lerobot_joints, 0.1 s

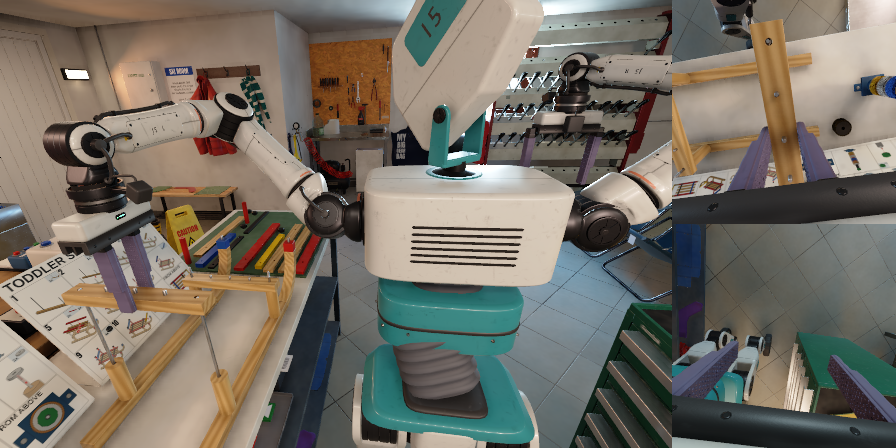R joints -2 131 33 110 -41 97 -143, 320 -300 366, 0 0 -100, 0 -100 0, 128. L joints 152 45 32 102 -129 -86 102, -155 547 290, 0 -1 -100, -100 2 0, 35. Torso joints 388. Base. Camera -530 129 602, 90 15 -40, 15 -99 -4
{"right_j1.pos": -2.3, "right_j2.pos": 131.1, "right_j3.pos": 32.9, "right_j4.pos": 110.4, "right_j5.pos": -41.2, "right_j6.pos": 97.0, "right_j7.pos": -143.0, "right_grip.pos": 100, "left_j1.pos": 151.9, "left_j2.pos": 44.9, "left_j3.pos": 32.4, "left_j4.pos": 102.3, "left_j5.pos": -129.1, "left_j6.pos": -85.9, "left_j7.pos": 101.8, "left_grip.pos": 28, "t1.pos": 387.7, "forward.pos": 0.0, "left.pos": 0.0, "turn_left.pos": 0.0}

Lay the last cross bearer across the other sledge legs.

{"right_j1.pos": -2.3, "right_j2.pos": 131.1, "right_j3.pos": 32.9, "right_j4.pos": 110.4, "right_j5.pos": -41.2, "right_j6.pos": 97.0, "right_j7.pos": -143.0, "right_grip.pos": 100, "left_j1.pos": 151.5, "left_j2.pos": 45.3, "left_j3.pos": 33.1, "left_j4.pos": 103.1, "left_j5.pos": -128.6, "left_j6.pos": -85.1, "left_j7.pos": 101.5, "left_grip.pos": 0, "t1.pos": 387.6, "forward.pos": 0.0, "left.pos": 0.0, "turn_left.pos": 0.0}
